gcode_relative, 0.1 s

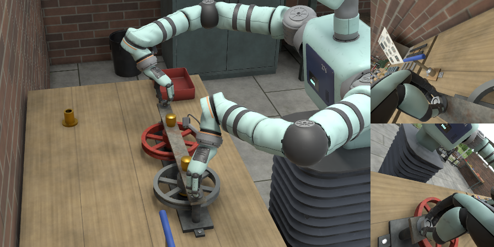R 517 -221 113, -1 1 -100, -62 78 1, 12, tips 13 27 104, 18 53 105, 4 51 104. L 515 222 112, 0 0 -100, -55 -84 0, 11, tips 13 -26 104, 17 -50 105, 3 -51 105. Base. Camera 760 1247 970, -18 -83 -53, -98 21 0

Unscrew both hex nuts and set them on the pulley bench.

T1 G91 G1 X0.0 Y0.0 Z0.0 A0.0 B0.0 C0.0 S0.0
T1 M100 (thumb) -0.5 -3.3 1.1
T1 M100 (index) 0.1 2.5 1.1
T2 G91 G1 X0.0 Y0.0 Z0.0 A0.0 B0.0 C0.0 S0.0
T2 M100 (thumb) -0.2 5.5 2.5
T2 M100 (index) 0.0 -3.0 1.6
T2 M100 (middle) -0.5 -2.0 1.0
